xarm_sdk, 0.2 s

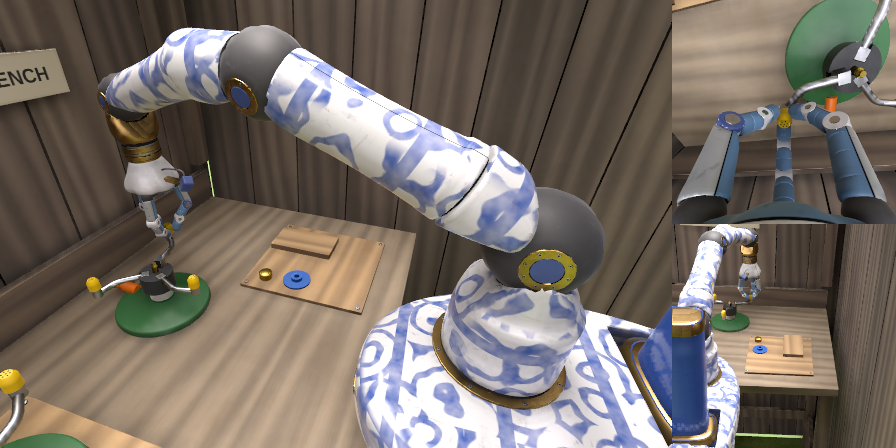R 659 -147 120, -4 -4 -100, 66 75 -6, 13, tips 0 -14 146, 13 7 146, -12 7 146. Base. Camera 189 354 506, 21 -83 -52, -97 -26 3
arm.set_servo_cartesian([659.4, -147.5, 119.7, -176.8, 0.1, 138.7])
arm.set_gripper_position(75)
arm.move_thumb(0.0, -13.8, 146.4)
arm.move_index(12.9, 7.2, 146.1)
arm.move_middle(-12.5, 6.9, 146.3)
base.move(0.0, 0.0, 0.0)

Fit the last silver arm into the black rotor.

arm.set_servo_cartesian([659.1, -148.2, 119.3, -176.9, 0.2, 138.6])
arm.set_gripper_position(3)
arm.move_thumb(0.0, -6.8, 143.3)
arm.move_index(3.7, 1.7, 141.5)
arm.move_middle(-3.2, 1.4, 141.7)
base.move(0.1, 0.0, 0.0)
